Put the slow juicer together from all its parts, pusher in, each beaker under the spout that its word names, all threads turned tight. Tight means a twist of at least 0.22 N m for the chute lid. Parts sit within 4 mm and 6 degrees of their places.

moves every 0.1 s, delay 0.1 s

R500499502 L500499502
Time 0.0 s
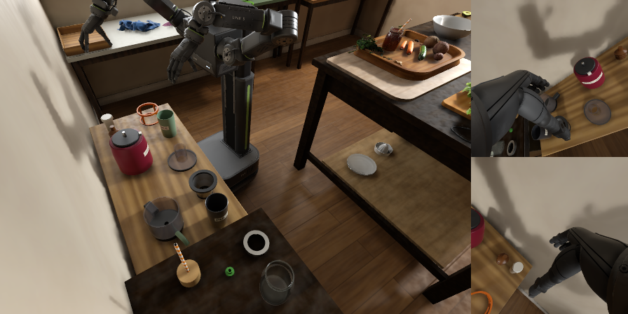C547 R356613516500600500422500437080t513490603i518589604m503590605r489590602l476588586e379575606 L452612457500600500578500563080t513510603i518411604m503410605r489410602l476412586e542585489

R500498502 L500498502
R500494502e500495499 L500493502e499494500
R500487501e500488499 L501487501e499487500
R501480501e500480499 L501479501e500479499
R501473502e500474499 L501473501e499474499
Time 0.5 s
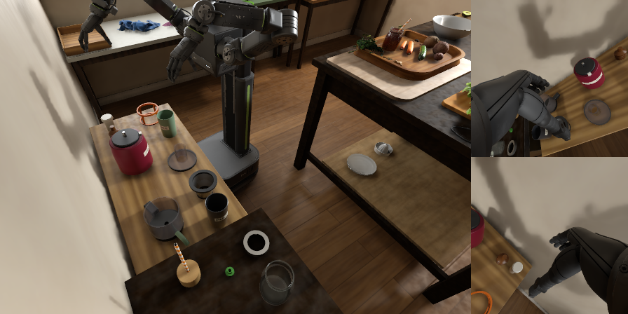C547 R356611516500600500422500437080t513490603i518589604m503590605r489590602l476588586e379572606 L452609457500600500578500563080t513510603i518411604m503410605r489410602l476412586e542582489

R501467502e500472499 L500467502e498470500
R500466502e500471499 L500466502e498469500
R500466502e500471499 L500466502e498468501
R500468502e500471499 L500468502e499469500
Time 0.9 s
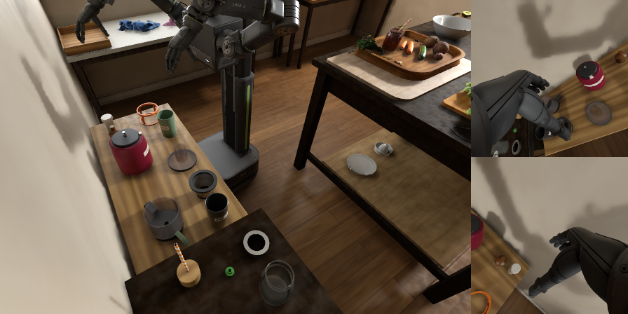C547 R356601516500600500422500437080t513490603i518589604m503590605r489590602l476588586e380563606 L452599457500600500578500563080t513510603i518411604m503410605r489410602l476412586e541573489

R500469501e500471499 L500469502e499470500
R500470501e500471499 L500470502e499471500
R500472501e500472499 L501471501e499471499
R500471502e500472499 L501471501e499471500
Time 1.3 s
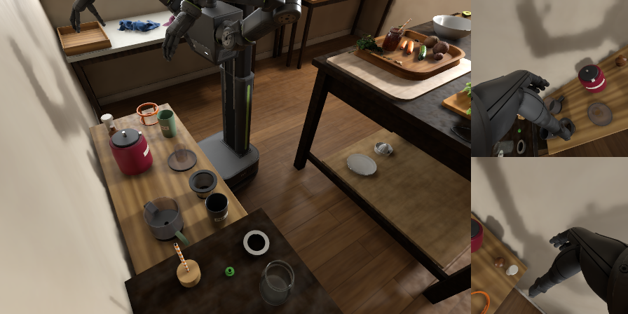C547 R356592515500600500422500437080t513490603i518589604m503590605r489590602l476588586e380554606 L452590457500600500578500563080t513510603i518411604m503410605r489410602l476412586e541563489

R500472502e499473500 L501472501e500472499
R501472502e499472500 L500472502e499472499
R501471502e499472499 L500471502e499471499
R501471502e500471499 L500471502e499470500
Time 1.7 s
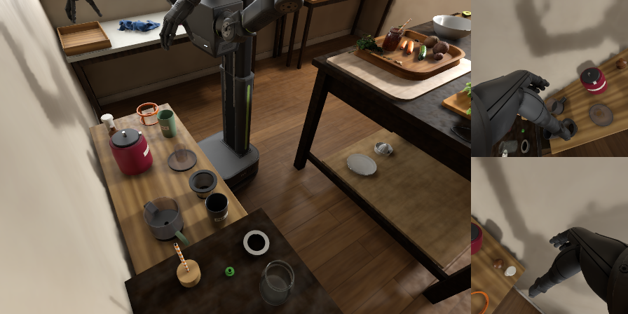C547 R356583516500600500422500437080t513490603i518589604m503590605r489590602l476588586e380545606 L452581457500600500578500563080t513510603i518411604m503410605r489410602l476412586e541555489

R500471502e500472499 L500470502e499470500
R500472502e500472499 L500471502e499471500
R500472502e499473499 L500472502e499472499
R500472502e499473499 L501472502e499472499
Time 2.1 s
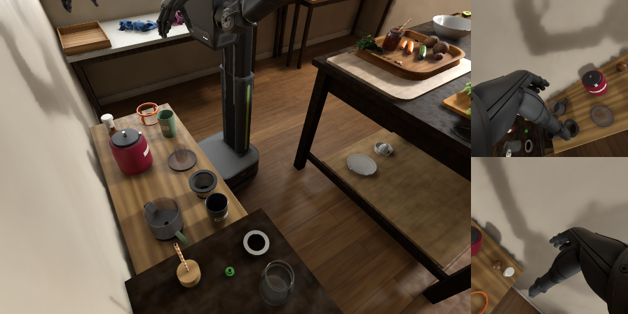C547 R356574516500600500422500437080t513490603i518589604m503590605r489590602l476588586e380536606 L452572457500600500578500563080t513510603i518411604m503410605r489410602l476412586e541545489

R500474501e499473499 L501475502e500473499
R500479501e499475499 L501479502e501475499
R501486502e499482499 L500486502e500483499
R501493502
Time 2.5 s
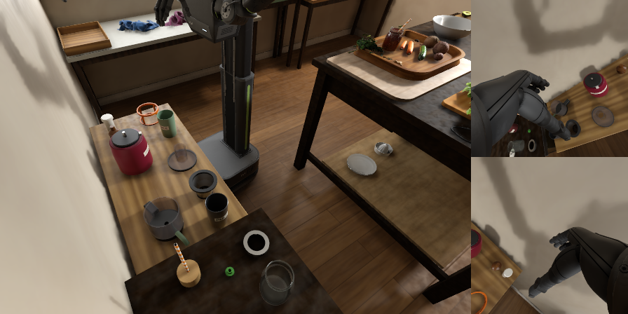C547 R356566515500600500422500437080t513490603i518589604m503590605r489590602l476588586e379528606 L452565457500600500578500563080t513510603i518411604m503410605r489410602l476412586e542538489

hold
hold
hold
B501502499
